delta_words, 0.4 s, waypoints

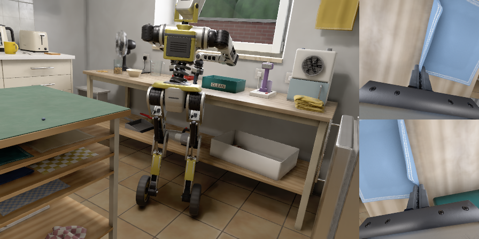R 146 306 2136, -11 99 8, 54 0 84, 3. L -1 307 2230, 17 98 -11, -54 0 -84, 3. Base. Camera 1121, 2 28 96, 100 -8 0

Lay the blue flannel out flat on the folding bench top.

R right 18 down 8 away 24 tipaway 2 tipright 5 close 3 L right 11 down 9 away 27 tipaway 6 ccw 1 tipleft 1 close 3 B499500500
